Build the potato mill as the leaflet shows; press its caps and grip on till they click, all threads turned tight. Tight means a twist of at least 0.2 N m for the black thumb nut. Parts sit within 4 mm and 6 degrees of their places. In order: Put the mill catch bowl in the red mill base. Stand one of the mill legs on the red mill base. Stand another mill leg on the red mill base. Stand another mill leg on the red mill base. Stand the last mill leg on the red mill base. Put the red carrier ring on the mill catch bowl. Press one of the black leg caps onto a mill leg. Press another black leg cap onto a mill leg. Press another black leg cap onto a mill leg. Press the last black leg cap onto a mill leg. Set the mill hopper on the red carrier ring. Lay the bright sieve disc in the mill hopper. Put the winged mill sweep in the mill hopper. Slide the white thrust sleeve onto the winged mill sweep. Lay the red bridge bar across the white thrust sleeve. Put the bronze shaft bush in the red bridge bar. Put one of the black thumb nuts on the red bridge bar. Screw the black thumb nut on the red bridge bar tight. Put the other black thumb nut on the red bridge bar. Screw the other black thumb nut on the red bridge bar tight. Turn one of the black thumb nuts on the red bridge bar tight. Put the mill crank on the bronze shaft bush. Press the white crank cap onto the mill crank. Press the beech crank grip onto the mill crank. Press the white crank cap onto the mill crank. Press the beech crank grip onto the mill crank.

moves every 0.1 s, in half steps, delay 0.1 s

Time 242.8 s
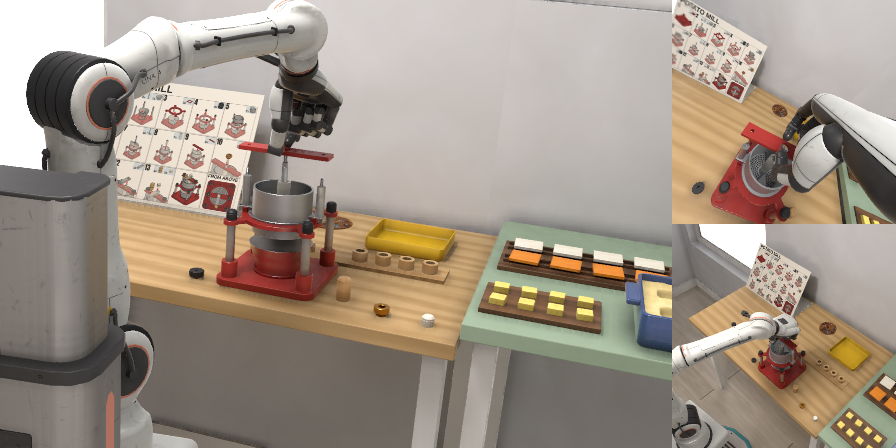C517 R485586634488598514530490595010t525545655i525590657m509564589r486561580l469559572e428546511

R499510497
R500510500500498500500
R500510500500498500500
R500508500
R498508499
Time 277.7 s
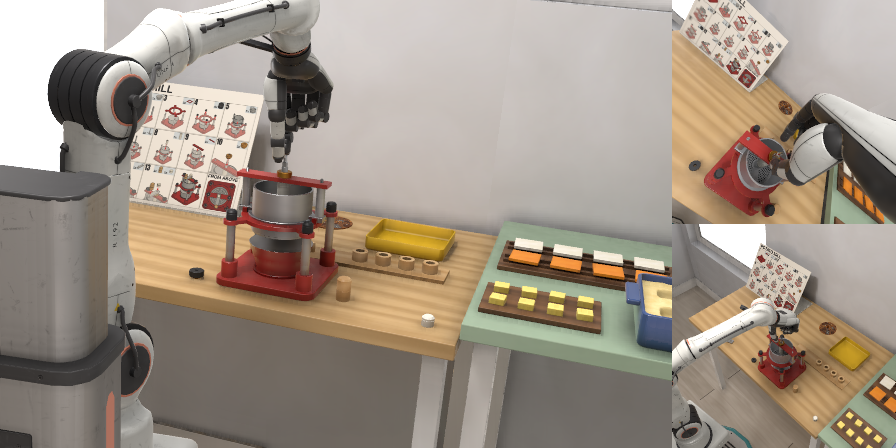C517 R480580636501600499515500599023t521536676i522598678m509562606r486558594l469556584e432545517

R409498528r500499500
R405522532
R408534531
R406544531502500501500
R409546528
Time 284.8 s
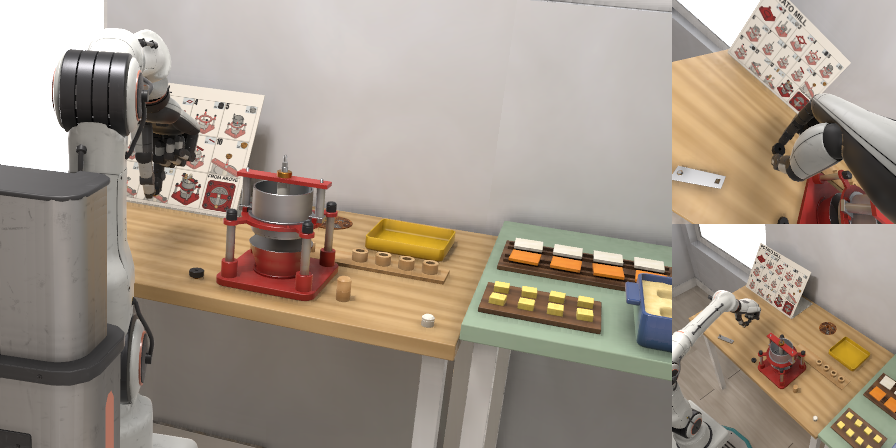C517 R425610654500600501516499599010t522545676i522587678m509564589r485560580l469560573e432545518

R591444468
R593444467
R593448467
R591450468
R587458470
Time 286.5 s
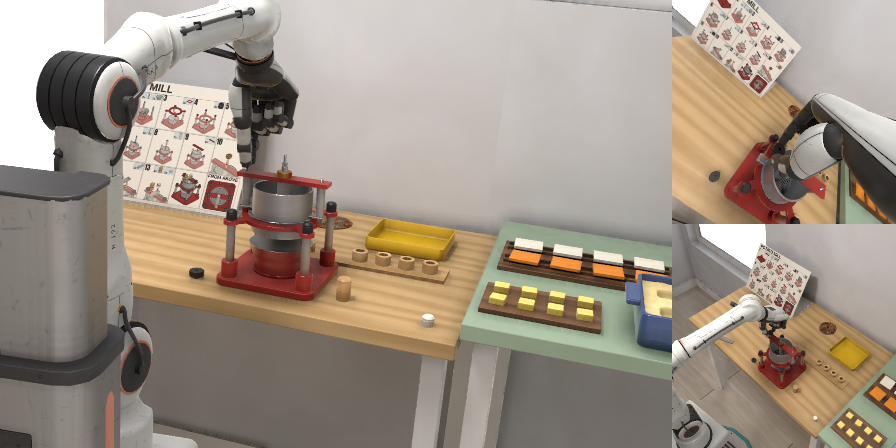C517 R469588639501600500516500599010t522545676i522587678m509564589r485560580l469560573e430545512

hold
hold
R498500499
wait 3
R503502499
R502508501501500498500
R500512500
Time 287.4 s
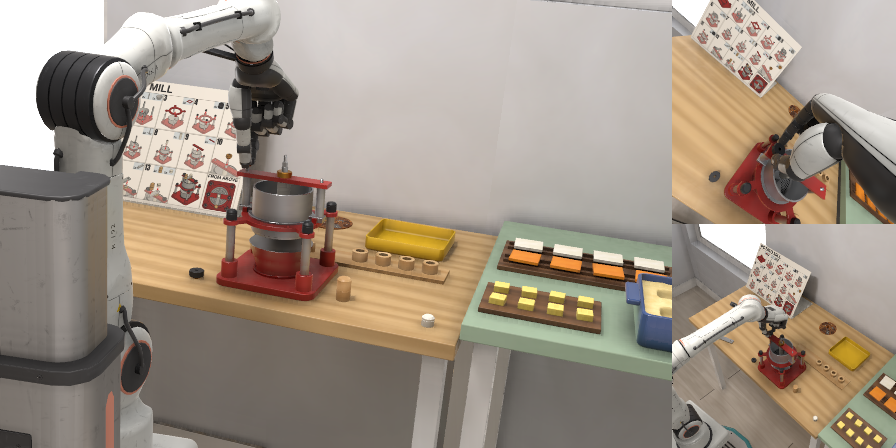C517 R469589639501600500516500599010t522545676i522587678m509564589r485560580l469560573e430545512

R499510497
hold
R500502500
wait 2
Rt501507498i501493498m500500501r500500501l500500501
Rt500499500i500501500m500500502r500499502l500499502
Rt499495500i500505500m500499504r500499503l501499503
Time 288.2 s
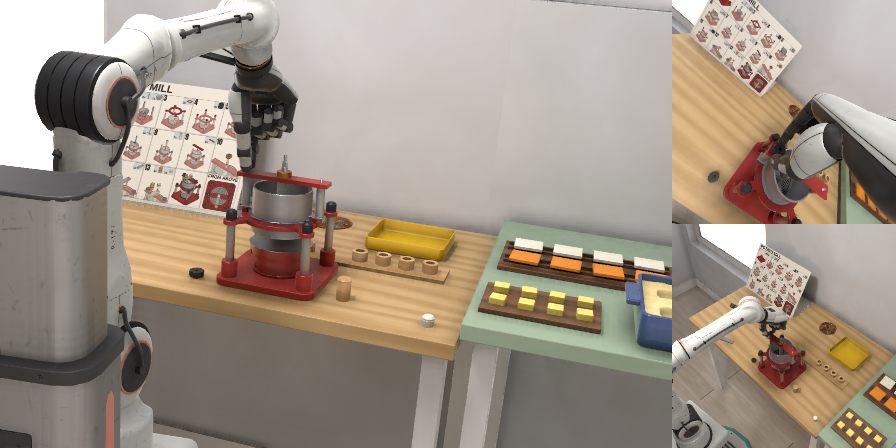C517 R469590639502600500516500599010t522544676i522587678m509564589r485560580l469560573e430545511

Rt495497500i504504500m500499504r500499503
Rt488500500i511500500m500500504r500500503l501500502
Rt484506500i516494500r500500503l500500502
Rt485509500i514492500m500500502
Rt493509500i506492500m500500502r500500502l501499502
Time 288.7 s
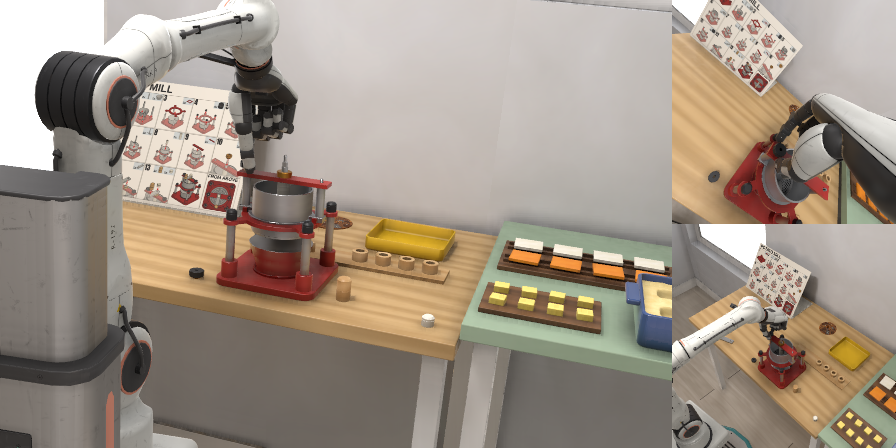C517 R469591639501600500516500599013t510542676i534589678m509563595r486559585l469559577e430545512

Rt502509500i499492499
Rt507509499i495490498
Rt508506499i495493498m500500501r500500501
Rt508505499l500500501
Rt509504500i496495498m500500501
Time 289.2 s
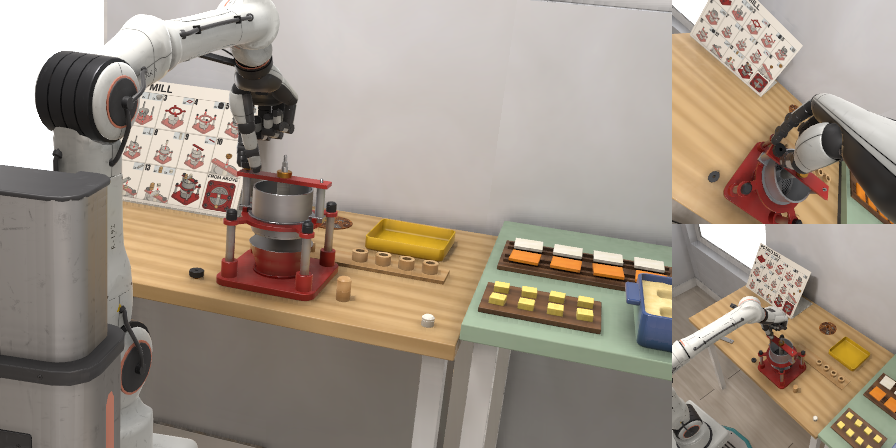C517 R469591639501600500516500599000t505552676i538580678m509563597r486559587l469558579e430545512

Rt510504500i495496498
Rt511504499i494496498m500500501
Rt512504498i493496497r500499501
Rt512505498i492494497
Rt512507497i493493497
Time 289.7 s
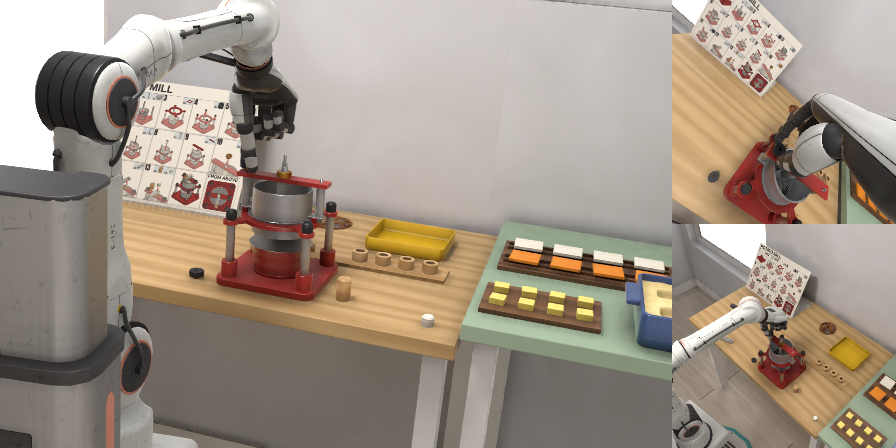C517 R469591639501600500516500599006t511547677i532585679m509563598r486559588l469558579e430545512

Rt510508498i495493498
Rt505500500i496501500
Rt502498500i498503500
Rt501496500i499505500
Rt499497499i503504499
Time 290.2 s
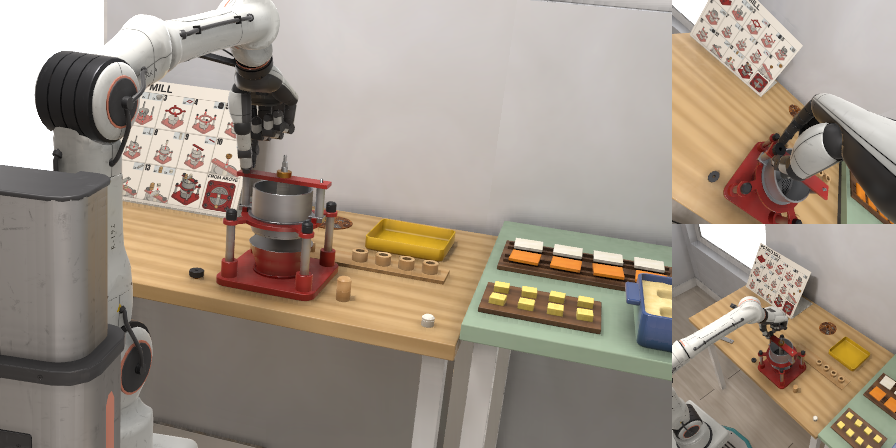C517 R469591639501600500516500599012t520543677i522588679m509563598r486558589l469558579e430545511

Rt492500500i509501500
Rt485504500i514496500
R501500498t484508500i515492500
Rt489509500i509491500
Rt498509499i502492499
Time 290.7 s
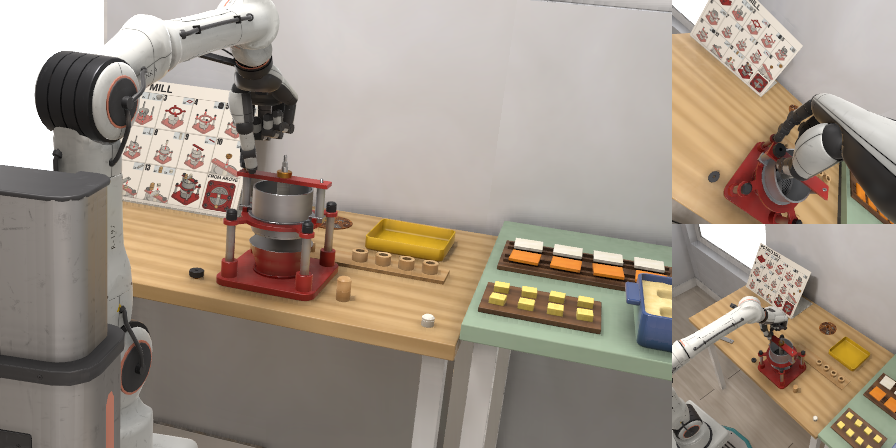C517 R469591639501600500516500599010t506544677i537587678m509563598r486558589l469558579e430545512

Rt505510499i496491498
Rt508509499i495491498
Rt508505500i496494499
Rt508504500i495495499
Rt509503499i494495497
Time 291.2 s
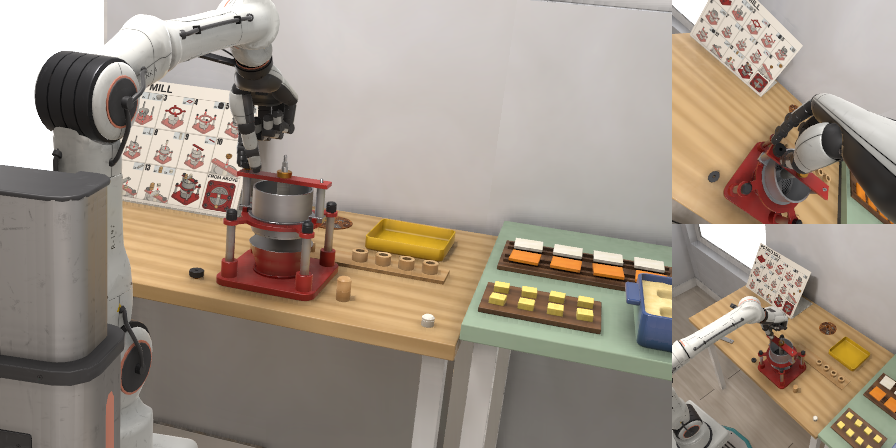C517 R469591639501600500516500599000t505552676i538580679m509563598r486558589l469558579e430545511

Rt510503499i494495497
Rt511504498i493495497
Rt512505498i493495497
Rt512506498i493494498
Rt511507498i495493498
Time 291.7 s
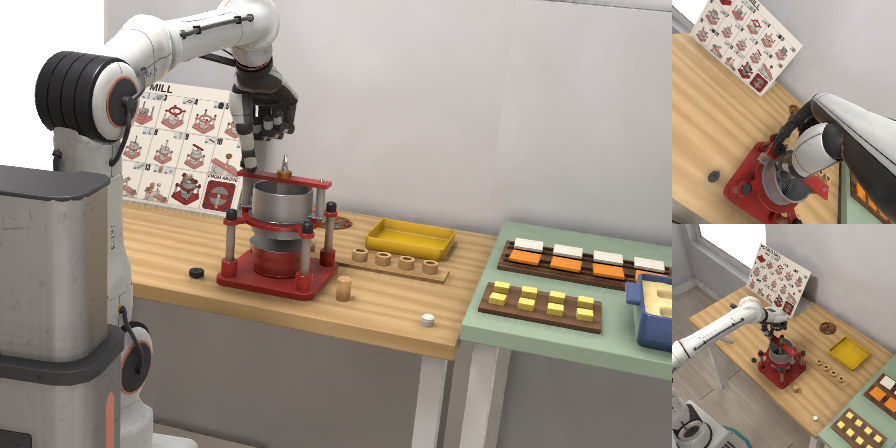C517 R469591639501600500516500599007t513546677i529585678m509563598r486558589l469558579e430545511

Ri496492498
Rt503499500i497501500
Rt502496500i499504500
Rt501496499i501505499
Rt495498499i506503499
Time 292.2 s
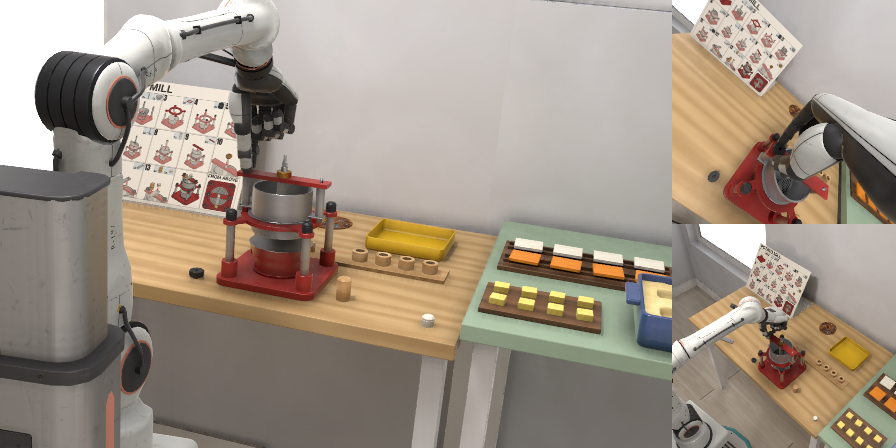C517 R469591639501600500516500599012t521542677i522588679m509563598r486558589l469558579e430545511

Rt487502500i512499500
Rt483507500i515493500
Rt486509500i513491500
Rt495509500i505492500
Rt503509500i498492499
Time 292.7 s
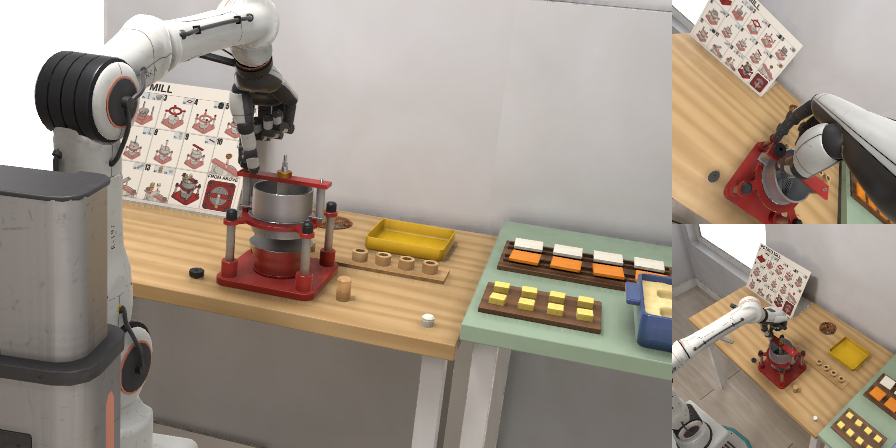C517 R469591639501600500516500599007t504546676i539585678m509563598r486558589l469558579e430545511

Rt507510499i494491498
Rt508506500
Rt508504499i496494498
Rt508503499i495495498
Rt509503499i494496498
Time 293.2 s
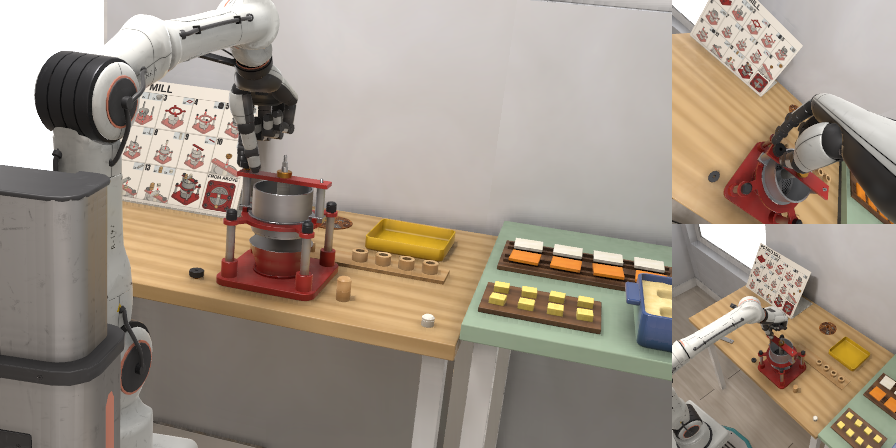C517 R469591639501600500516500599000t506552677i537580678m509563598r486558589l469558579e430545511

Rt510504499i493496498
Rt511505498i493495497
Rt512506498i493494497
Rt511507497i494493497
Rt510508498i495493498
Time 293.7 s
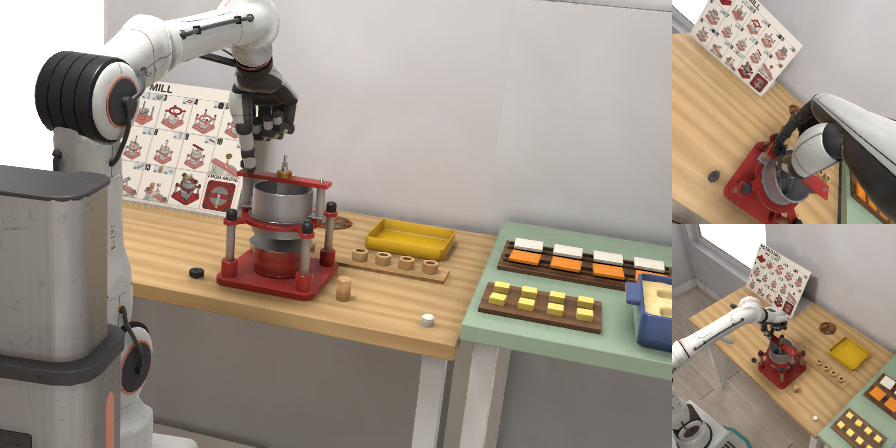C517 R469591639501600500516500599008t514545677i528586678m509563598r486558589l469558579e430545511

Rt505500500i497501500
Rt503497500i499504500
Rt501496500i500505500
Rt497497500i503503500
Rt490501500i510500500
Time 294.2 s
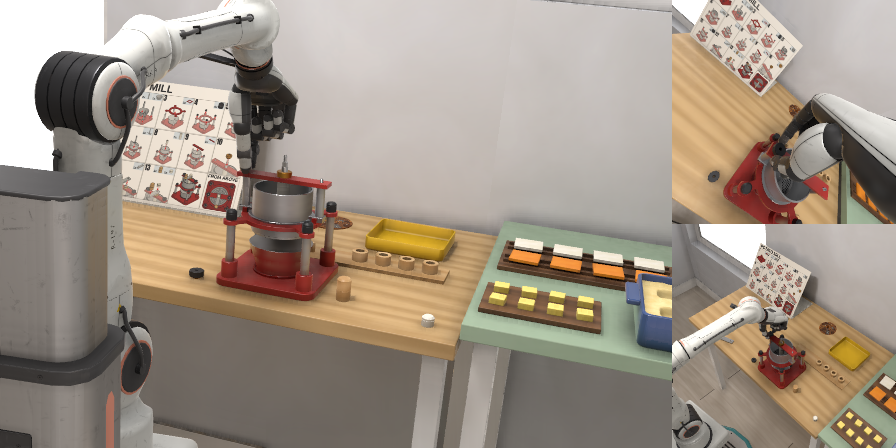C517 R469591639501600500516500599014t521541677i522590678m509563598r486558589l469558579e430545511

Rt484505500i515495500
Rt484509500i514492500
Rt491509499i508492499
Rt500509499i501491499
Rt507509499i496491498
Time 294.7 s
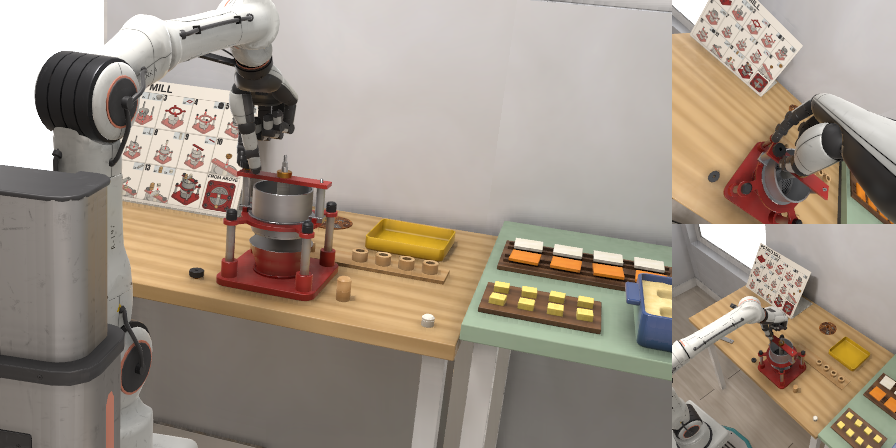C517 R469591639501600500516500599004t502548677i540584678m509563598r486558589l469558579e430545511

Rt508509499i495491498
Rt507505500i495495499
Rt507504499i495495498
Rt509503499i495496498
Rt510503499i494496498
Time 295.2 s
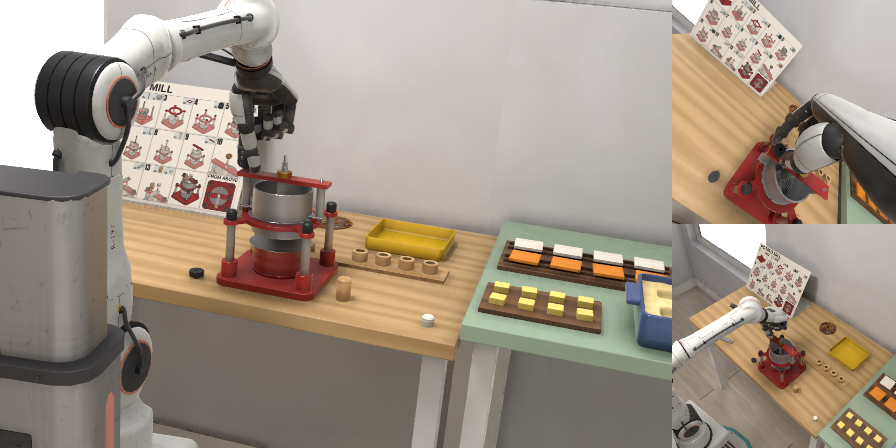C517 R469591639501600500516500599000t506551676i537581679m509563598r486558589l469558579e430545511

Rt512504499i493496498
Rt512505498i492495497
Rt512506498i493494497
Rt511508497i495493497
Ri497492498
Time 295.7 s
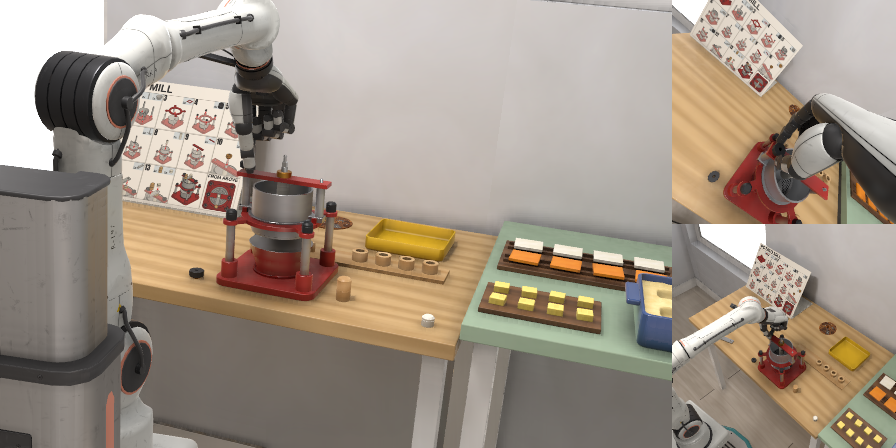C517 R469591639501600500516500599009t516545677i526586678m509563598r486558589l469558579e430545511

Rt503498500i498502500
Rt501496500i499505500
Rt499496500i501505500
Rt494498500i507502500
Rt486503500i513497500
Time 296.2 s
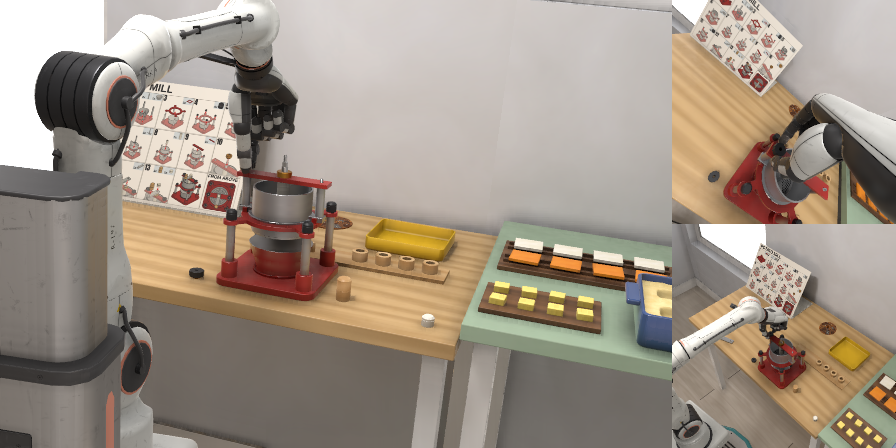C517 R469591639501600500516500599015t520541676i523591678m509563598r486558589l469558579e430545511

Rt484508500i516492500
Rt488510500i511491500
Rt497509499i504492499
Rt504509499i497491498
Rt507509499i494491498
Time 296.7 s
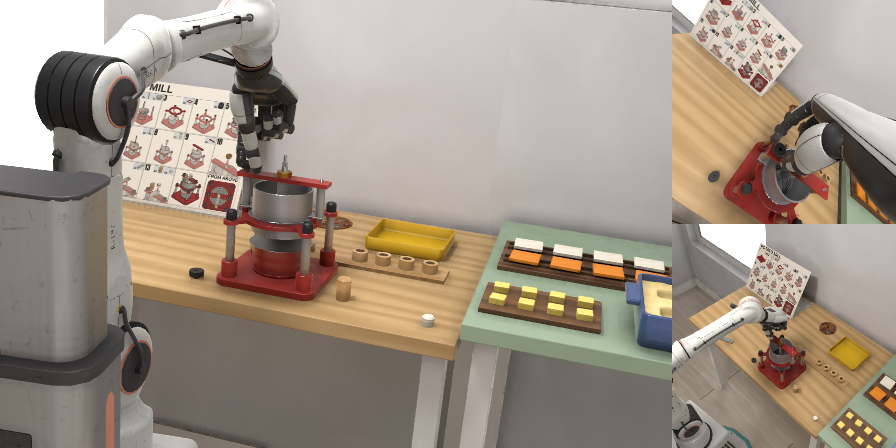C517 R469591639501600500516500599002t503550676i541582678m509563598r486558589l469558579e430545511

Rt508505500i495494498
Rt508504500i496495498
Rt509504500i496495498
Rt510503499i494496498
Rt511503499i493496498
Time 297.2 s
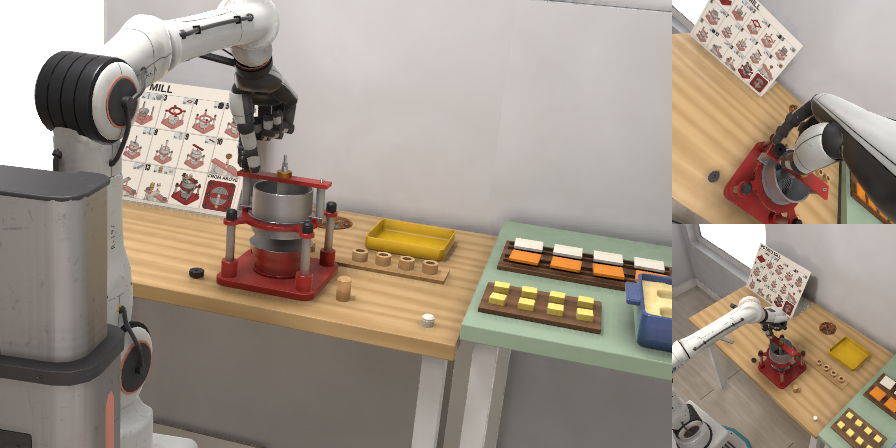C517 R469591639501600500516500599000t506551677i536581678m509563598r486558589l469558579e430545511

Rt512504498i492495497
Rt512506498i493494497
Rt511507497i494493497
Rt510508498i496492498
Rt504499500i497501500
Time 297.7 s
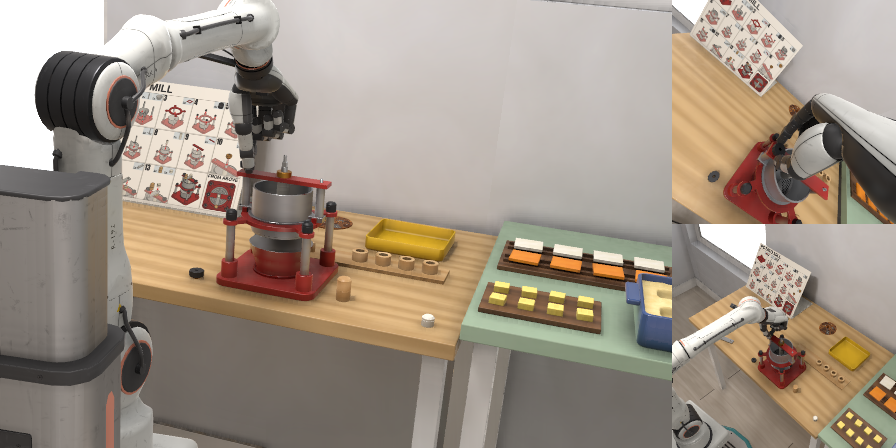C517 R469591639501600500516500599009t517545677i525586678m509563598r486558589l469558579e430545511

Rt502497500i499504500
R498500499t500496500i500505500
Rt496498500i505503500
Rt489501500i511499500
Rt484506500i516494500
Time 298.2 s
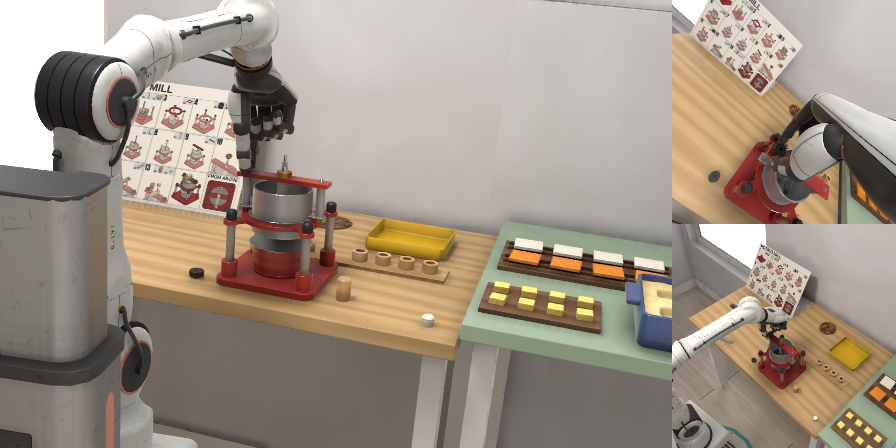C517 R469591639501600500516500599016t520541677i524591678m509563598r486558589l469558579e430545511

Rt485509500i514492500
Rt492509499i506492499
Rt501509499i498491498
Rt507509499i495490498
Rt509506500i495493499
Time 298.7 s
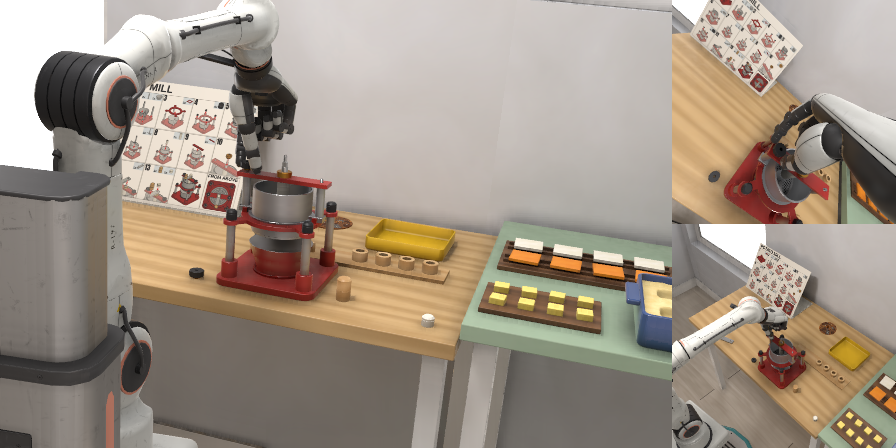C517 R469591639501600500516500599000t503551676i540581678m509563598r486558589l469558579e430545511

hold
Rt508504500i495495498
Rt510504499i495495497
R501500498t511504498i494496497
Rt512504498i493495497
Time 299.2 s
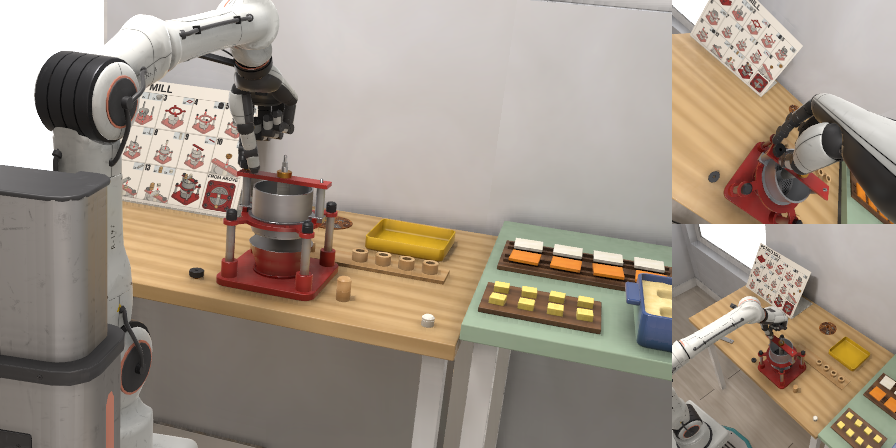C517 R469591639501600500516500599002t507550677i535582679m509563598r486558589l469558579e430545511

Rt512505498i493495498
Rt511507498i493494498
Rt510508498i495493498
Rt505500500i496501500
Rt503498500i498503500
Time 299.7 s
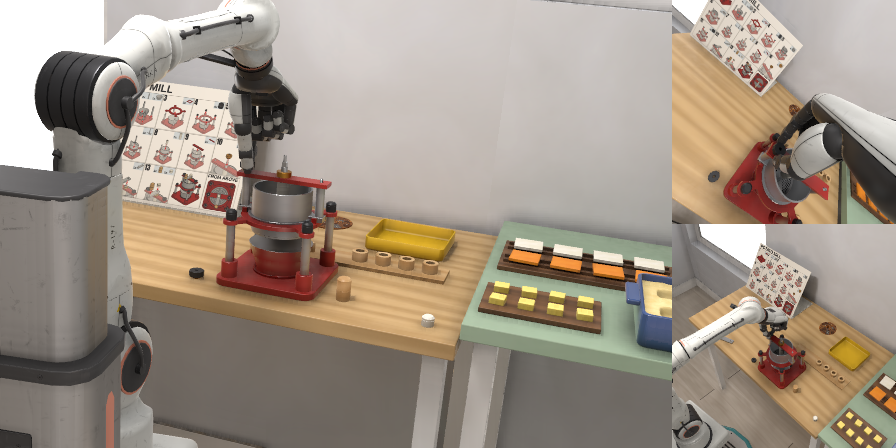C517 R469591639501600500516500599009t519544677i524586679m509563598r486558589l469558579e430545511

Rt501496499i499505499
Rt499497499i502503499
Rt491499500i508501500
Rt485504500i514496500
Rt483509500i515492500
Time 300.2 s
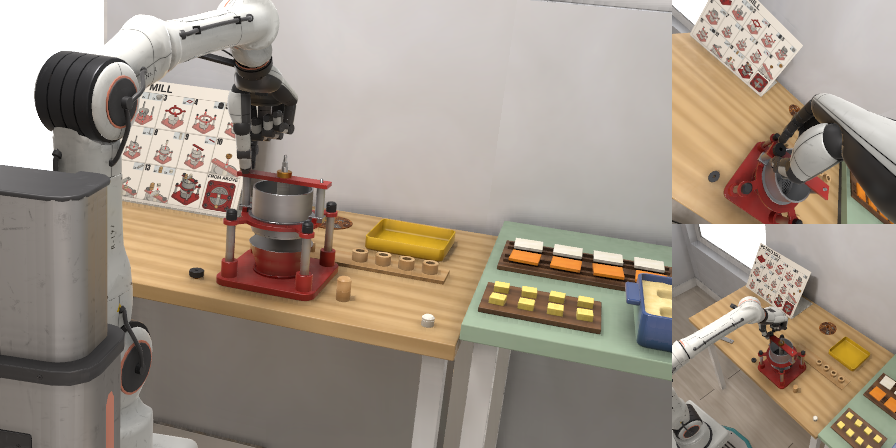C517 R469591639501600500516500599016t518540676i526591678m509563598r486558589l469558579e430545511

Rt490509500i510492500
Rt498509500i502492500
Rt505509499i496491498
Rt508509499i494490498
Rt508505499i496494498
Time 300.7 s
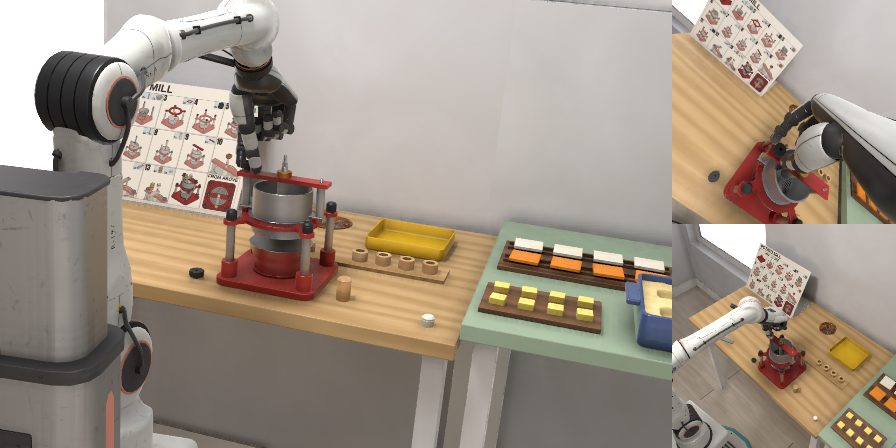C517 R469591639501600500516500599000t504552676i539580678m509563598r486558589l469558579e430545511

Rt508504500i496495498
Rt509503500i495495498
Rt510503499i494496498
Rt511503498i493496497
Rt512505498i493495497
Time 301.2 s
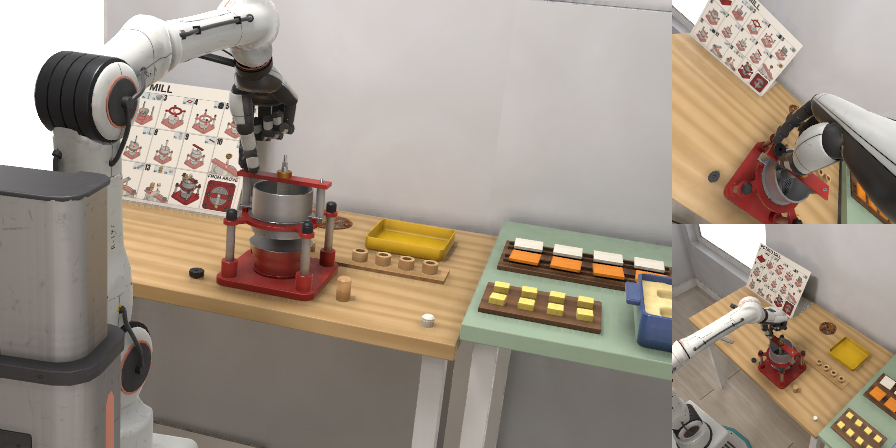C517 R469591639501600500516500599003t508549677i535583679m509563598r486558589l469558579e430545511

Rt512506498i493494498
Rt511507498i494493498
Ri496492498
Rt503499499i497501499
Rt502496500i499504500
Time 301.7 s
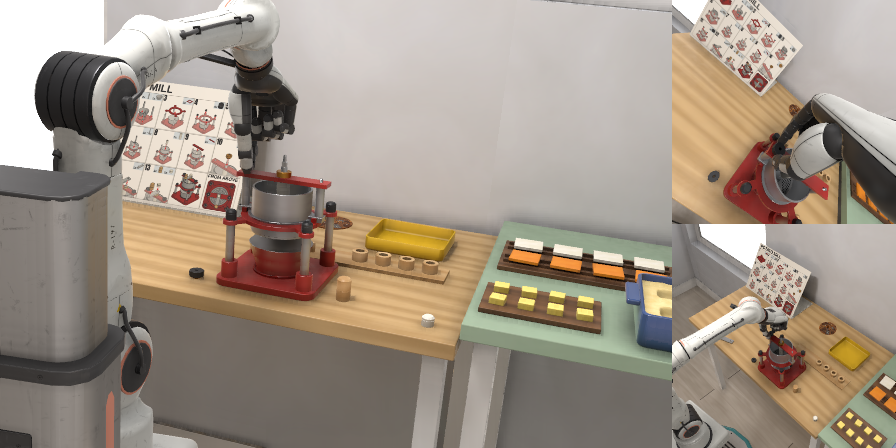C517 R469591639502600500516500599010t520544677i523587679m509563598r486558589l469558579e430545511

Rt500496500i500505500
Rt495498500i506503500
Rt487502500i512498500
Rt483507500i515493500
Rt486509500i513492500
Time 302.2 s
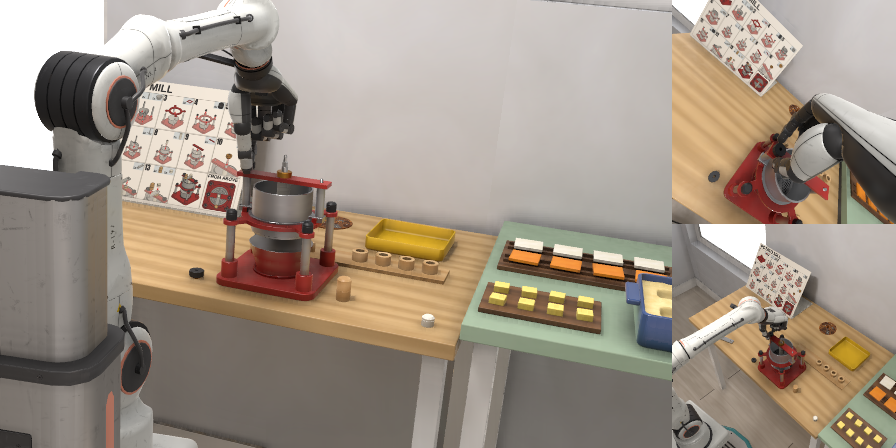C517 R469591639501600500516500599015t515540677i529591678m509563598r486558589l469558579e430545511

Rt495509499i505492499
Rt503510499i498491498
Rt507510499i494490498
Rt508505500i495494499
Rt508504500
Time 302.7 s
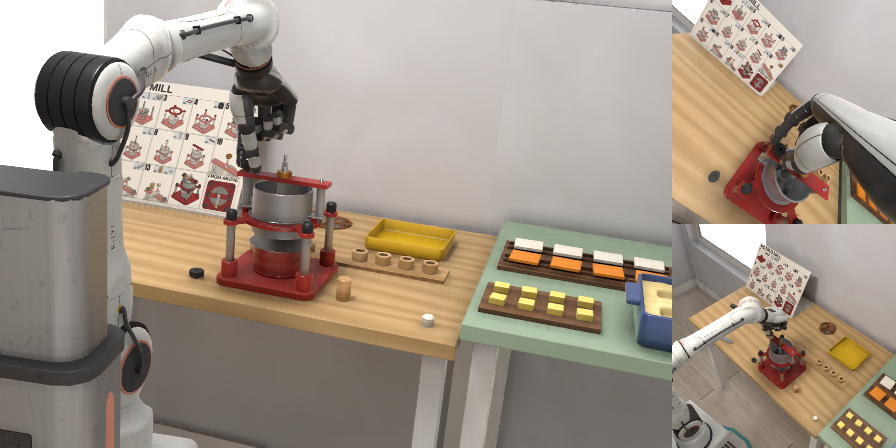C517 R469591639501600500516500599000t505552676i538579678m509563598r486558589l469558579e430545511

Rt509503500i496495498
Rt509504499i495496498
Rt510504498i493496497
Rt512504498i493496497
Rt512505498i493495497
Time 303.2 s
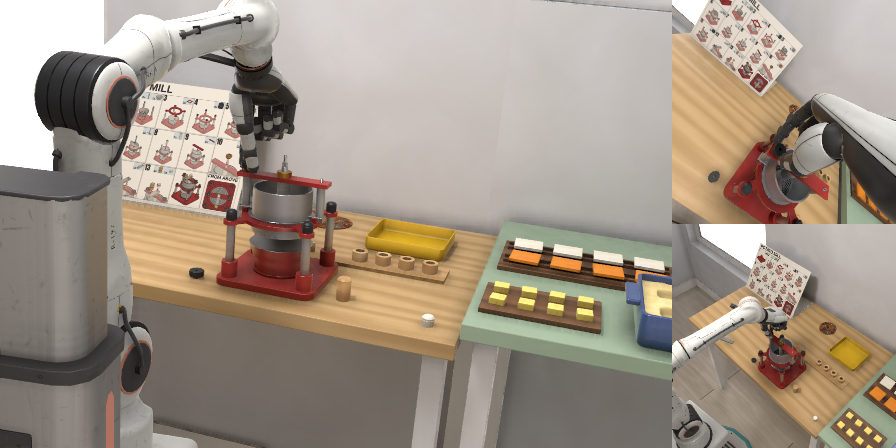C517 R469591639501600500516500599005t510548676i532584679m509563598r486558589l469558579e430545511

Rt512507498i494493498
Rt510508498i495492498
Rt505500500i496501500
Rt502497500i498503500
Rt501496499i500505499
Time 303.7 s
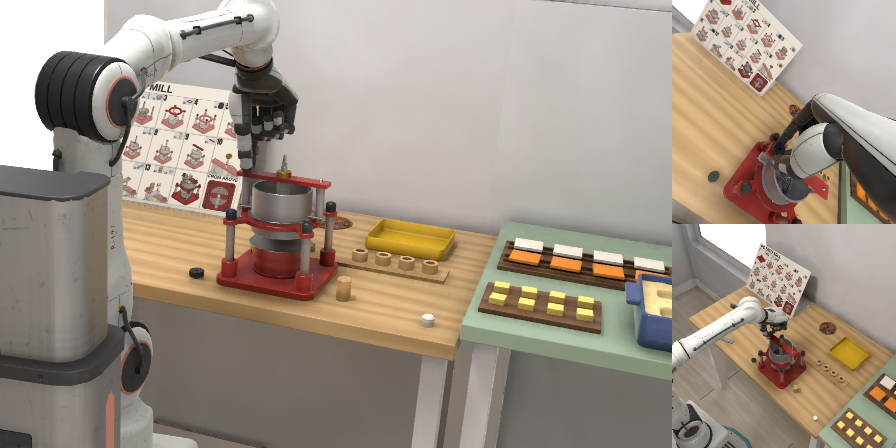C517 R469591639501600500516500599010t520544677i523587679m509563598r486558589l469558579e430545511

Rt498497499i504503499
Rt491500500i510500500
Rt484505500i514495500
Rt484509500i514492500
Rt491509500i508492500
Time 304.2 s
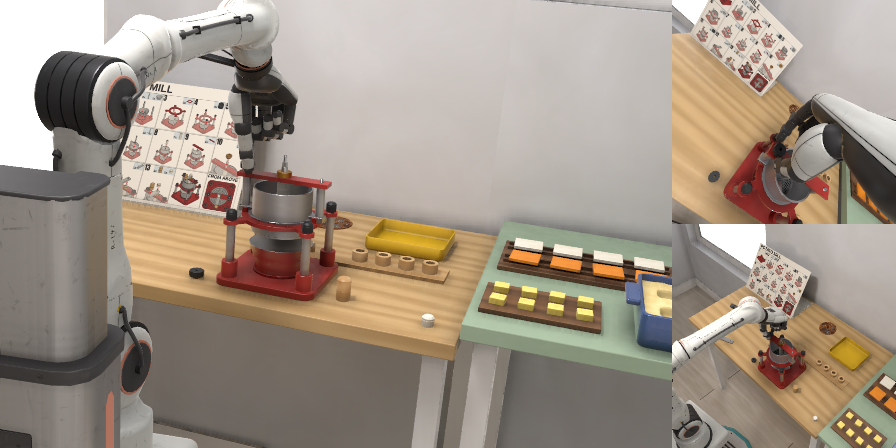C517 R469591639501600500516500599014t512542677i533589678m509563598r486558589l469558579e430545511

Rt500509500i501492500
Rt506509499i495491498
Rt507509499i494491498
Rt508505500i496494498
Rt508504500i496495498
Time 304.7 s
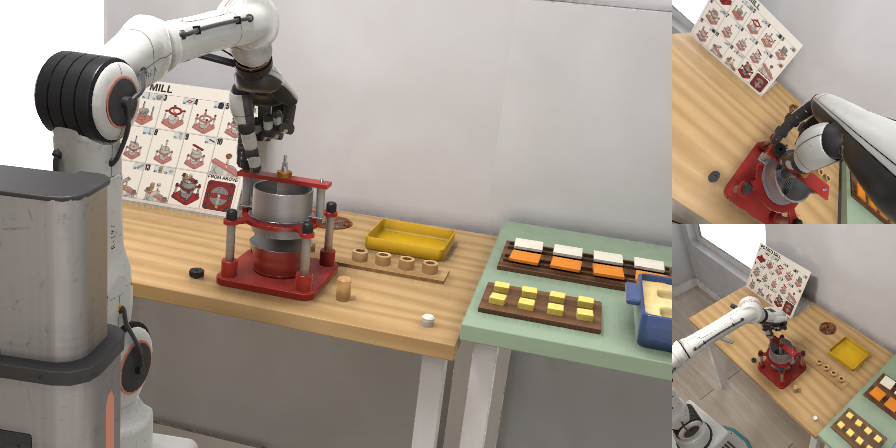C517 R469591639501600500516500599000t505552676i538580678m509563598r486558589l469558579e430545511

R501500498t509503499i495496498
Rt510503499i494496498
Rt512504498i493496497
Rt513505498i493495497
Rt512506498i493494497
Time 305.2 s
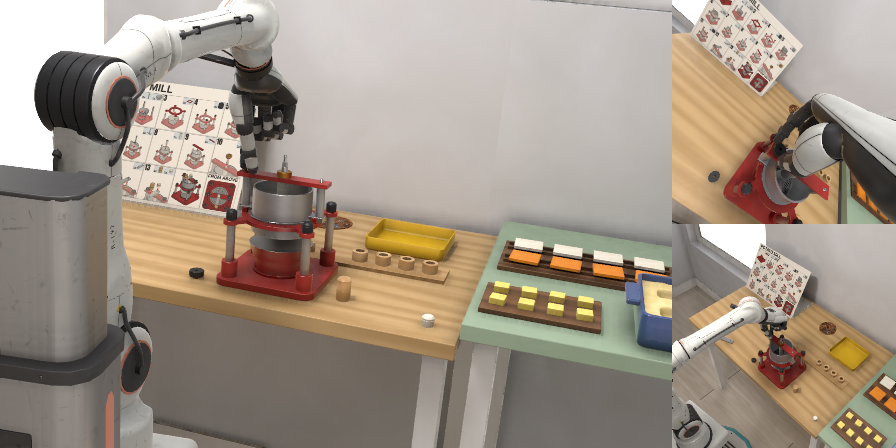C517 R469591639501600500516500599005t510547677i532584679m509563598r486558589l469558579e430545511

Rt510507498i494492498
Rt508508498
Rt503498500i498502500
Rt502495500i500505500
Rt499496499i501504499
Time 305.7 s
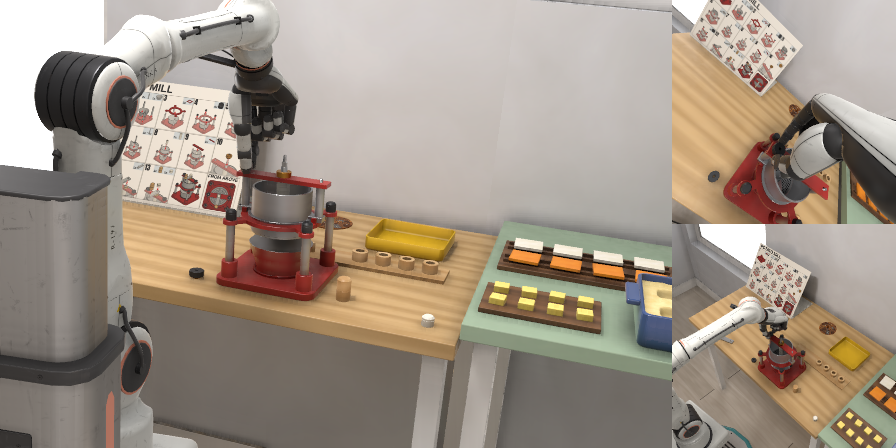C517 R469591639501600500516500599010t521544677i522587679m509563598r486558589l469558579e430545511

Rt493499500i507502500
Rt486504500i513497500
Rt484508500i516493500
Rt488509500i511491500
Rt496509499i503492499
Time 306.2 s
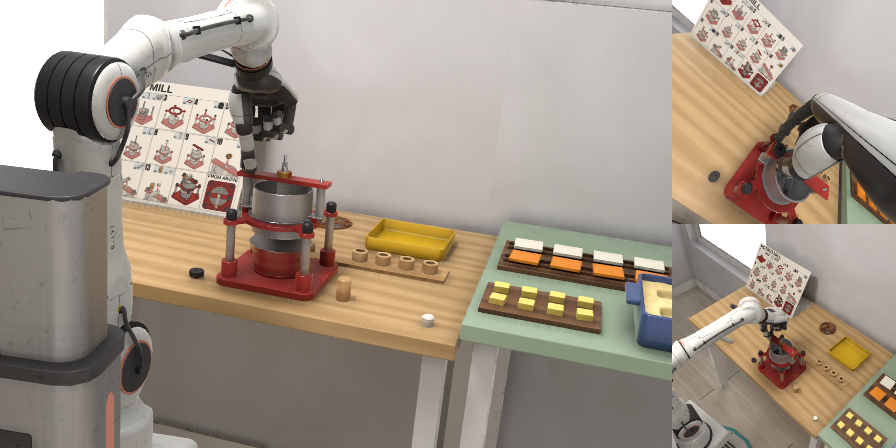C517 R469591639501600500516500599010t508544677i536588678m509563598r486558589l469558579e430545511

Rt504509499i497491498
Rt508509499i495491498
Rt508505500i496494499
Rt508504500i496494499
Rt509504500i495495498
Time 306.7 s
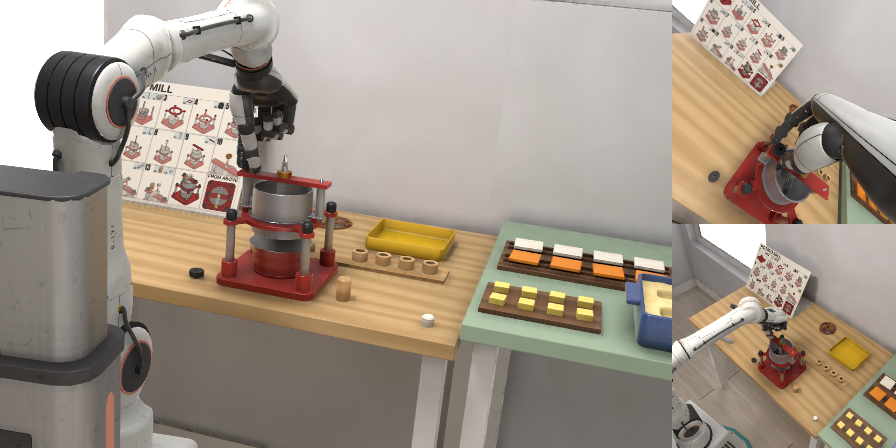C517 R469591639501600500516500599000t505552676i538580678m509563598r486558589l469558579e430545511

Rt510503499i494496497
Rt512503498i493496497
Rt512504498i492495497
Rt512505498i493494498
Rt511507498i494493498
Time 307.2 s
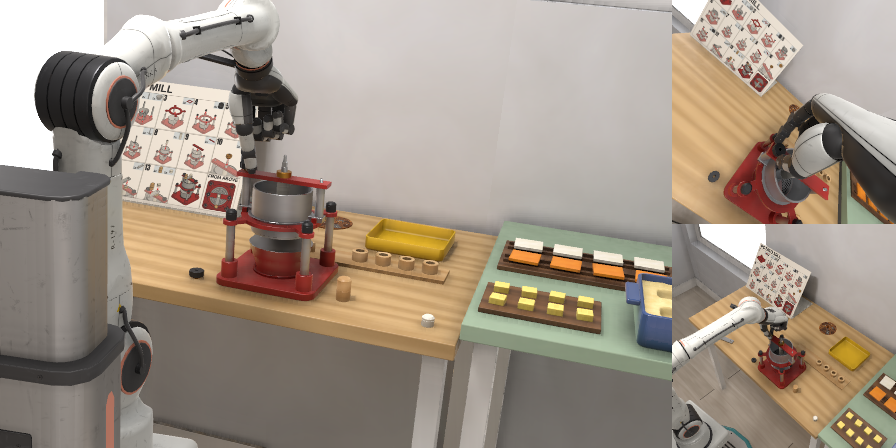C517 R469591639501600500516500599008t514546676i529586678m509563598r486558589l469558579e430545511

Rt509508498i496492498
Rt504499500i497501500
Rt502496500i499504500
Rt501496499i500505499
Rt496498499i504503499
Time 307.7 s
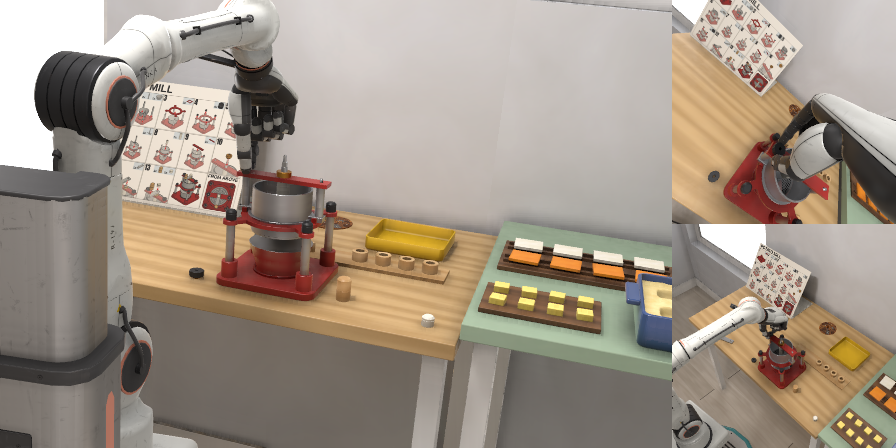C517 R469591639501600500516500599012t521542677i523588679m509563598r486558589l469558579e430545511

Rt488501500i510499500
Rt483506500i515494500
Rt485509500i514491500
Rt493509500i507492500
Rt501509500i499492499
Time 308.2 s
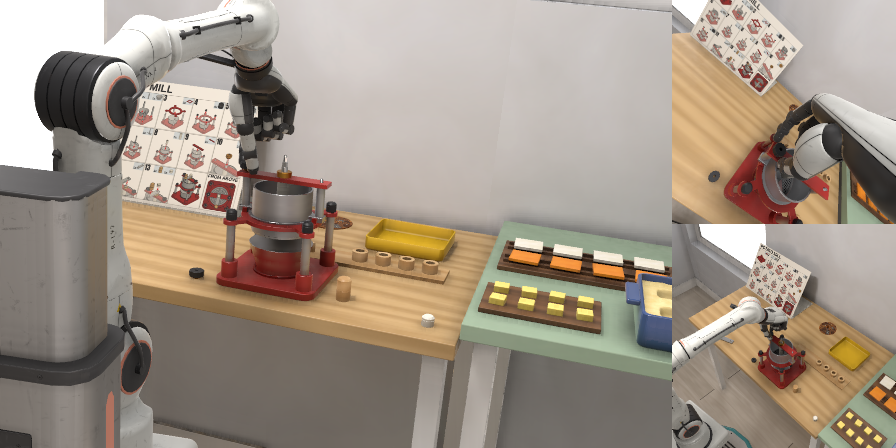C517 R469591639501600500516500599008t505545676i538586678m509563598r486558589l469558579e430545511

Rt507509499i495491498
Rt508506500i495493498
Rt508504500
Rt508504500i495495498
Rt509504499i494495498
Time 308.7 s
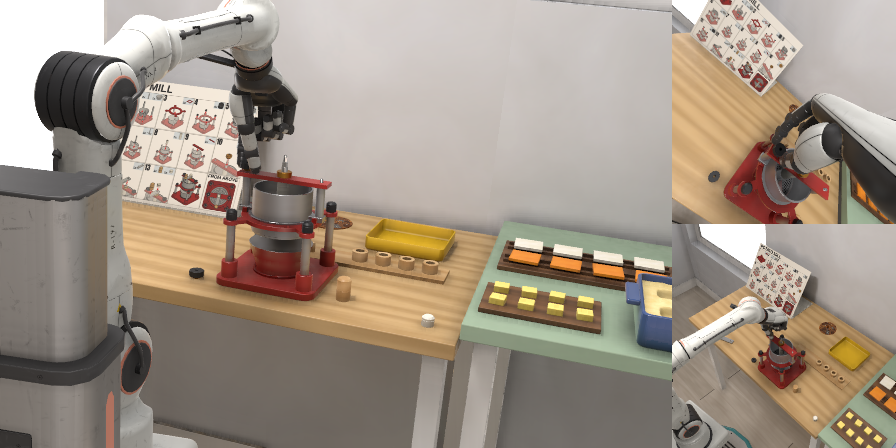C517 R469591639501600500516500599000t505552677i538581678m509563598r486558589l469558579e430545511

Rt510504498i493495497
Rt511504498i493495497
Rt512505498i493494497
Rt512507498i494493498
Rt510508498i495493498
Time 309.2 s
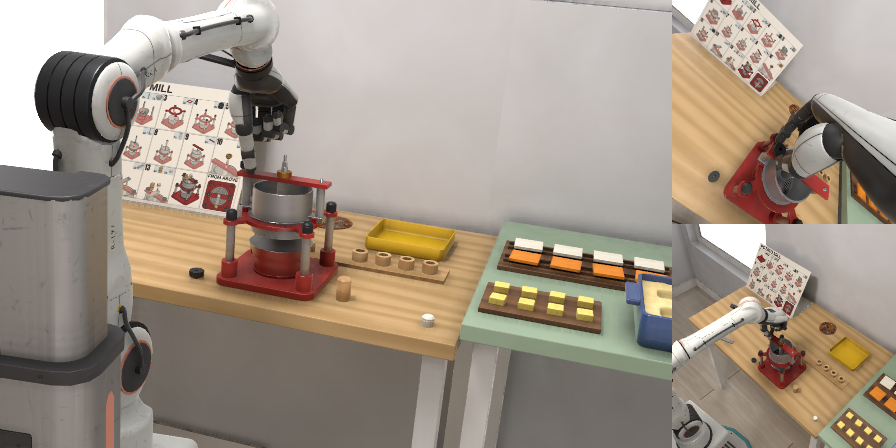C517 R469591639501600500516500599008t514546677i528586678m509563598r486558589l469558579e430546511

Rt505500500i496501500
Rt502498499i498502499
Rt501496499i499504499
Rt499497500i503503500
Rt492499500i508501500
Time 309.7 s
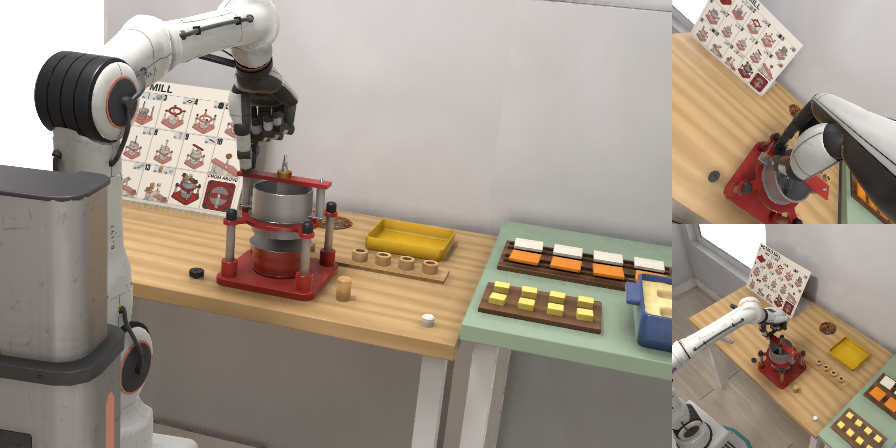C517 R469591639501600500516500599013t521542676i522589678m509563598r486558589l469558579e430545511

R500500500t485504500i514496500
Rt483509500i515492500
Rt490509500i510492500
Rt498509499i502492499
Rt505509499i496491498
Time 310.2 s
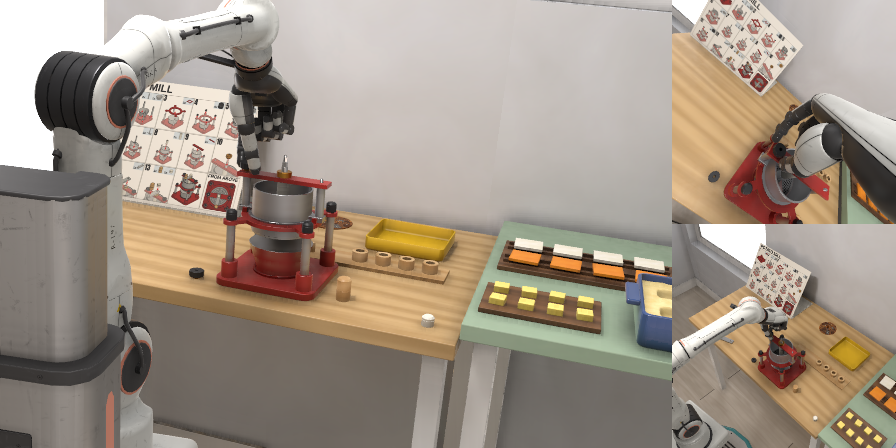C517 R469591639501600500516500599005t503547677i540584678m509563598r486558589l469558579e430545511

Rt508509499i495491498
Rt508505500i496494499
Rt508504500i496495499
Rt509503499i495496498
Rt510503499i494496498
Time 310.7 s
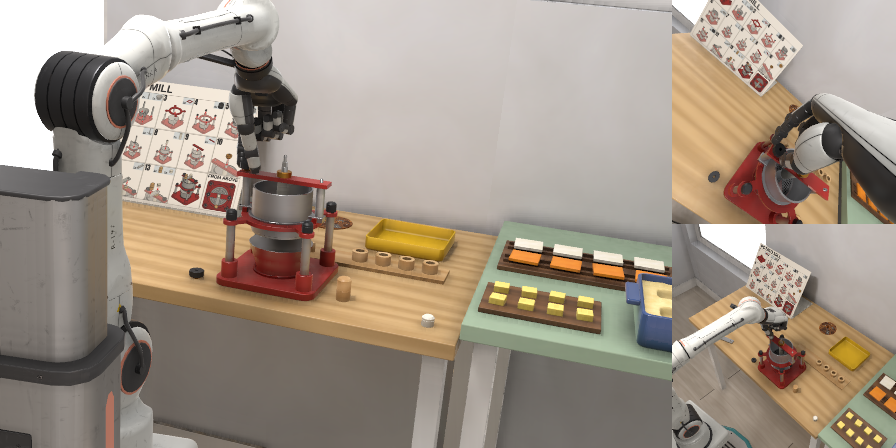C517 R469591639501600500516500599000t506551677i537580679m509563598r486558589l469558579e430545511

Rt511504498i493496497
Rt512505498i492496497
Rt512506498i493495497
Rt511507498i494493498
Rt509509498i496492498
